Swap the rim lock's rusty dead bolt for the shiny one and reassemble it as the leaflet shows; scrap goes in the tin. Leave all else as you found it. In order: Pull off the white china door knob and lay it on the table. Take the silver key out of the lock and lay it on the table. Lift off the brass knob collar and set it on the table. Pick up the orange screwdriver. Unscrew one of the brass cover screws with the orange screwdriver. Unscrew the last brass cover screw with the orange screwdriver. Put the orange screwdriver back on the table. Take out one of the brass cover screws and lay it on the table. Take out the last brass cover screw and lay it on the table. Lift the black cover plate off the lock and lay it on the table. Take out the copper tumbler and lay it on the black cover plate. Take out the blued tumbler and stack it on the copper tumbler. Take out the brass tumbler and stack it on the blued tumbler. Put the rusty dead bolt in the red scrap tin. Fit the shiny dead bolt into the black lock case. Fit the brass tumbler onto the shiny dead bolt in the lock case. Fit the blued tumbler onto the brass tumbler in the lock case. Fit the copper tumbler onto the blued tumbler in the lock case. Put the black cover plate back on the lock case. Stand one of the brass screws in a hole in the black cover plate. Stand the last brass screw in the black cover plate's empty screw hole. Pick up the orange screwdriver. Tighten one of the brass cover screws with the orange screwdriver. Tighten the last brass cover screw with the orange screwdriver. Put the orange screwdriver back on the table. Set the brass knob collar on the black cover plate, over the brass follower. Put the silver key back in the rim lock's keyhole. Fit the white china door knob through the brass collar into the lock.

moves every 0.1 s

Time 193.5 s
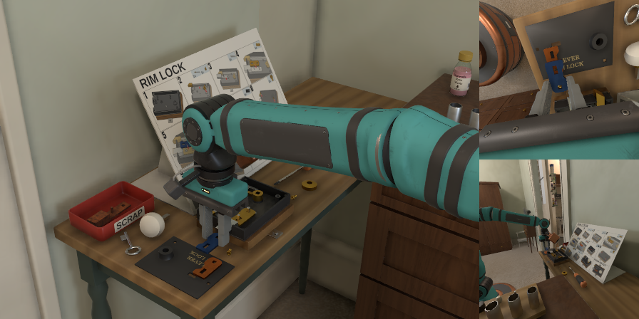C530 R491671472500600500420500560027

R530482553
R531490554
R530498552
R525505543
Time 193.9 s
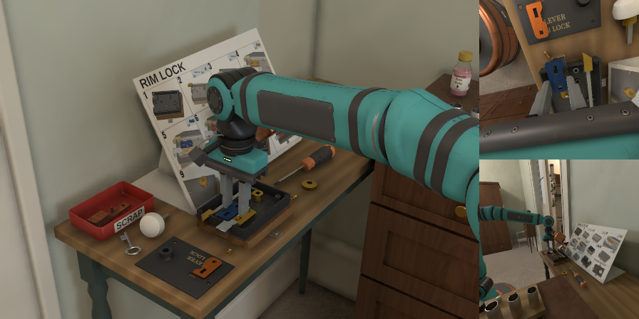C530 R500667490500600499420500560027

R518512530
R511512516
R505508507
R502503502
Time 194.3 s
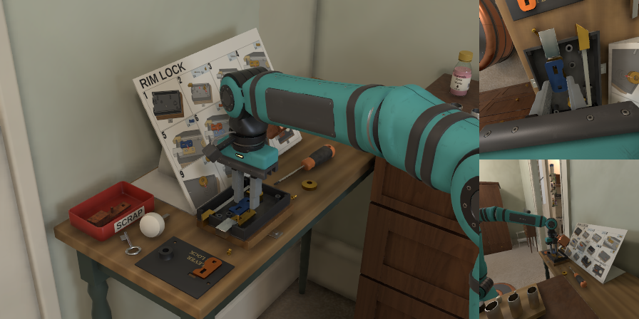C530 R505671498500600500420500560027

hold
hold
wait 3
R501502499
R501506499
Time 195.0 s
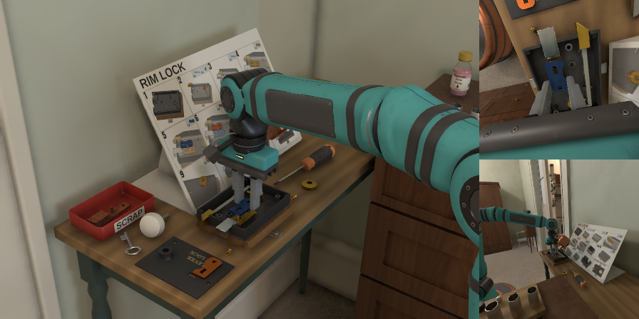C530 R505671498500600500420500560027

R501508499
R501508499
R500505499
hold
